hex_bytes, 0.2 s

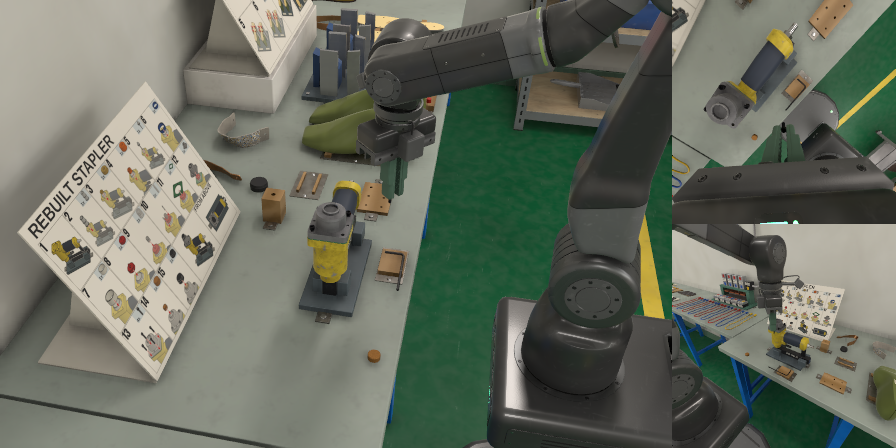R 91 663 922, 0 100 1, 83 0 56, 7. Base. Camera 1673, 0 62 78, 100 -1 0

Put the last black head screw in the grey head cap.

75C5DA7A08027F981AFFE800800800
